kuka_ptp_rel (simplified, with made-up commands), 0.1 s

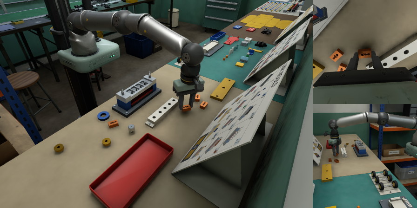R joints -1 75 -20 28 20 79 26, 774 -41 31, 0 0 -100, -56 -83 0, 35. Torso joints 474. Camera 1042 -588 516, -48 62 -63, 79 61 0

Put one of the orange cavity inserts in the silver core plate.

PTP_REL {A1 -0.35, A2 -2.05, A3 -0.50, A4 2.28, A5 0.45, A6 0.40, A7 3.70}
GRIP(25.2)
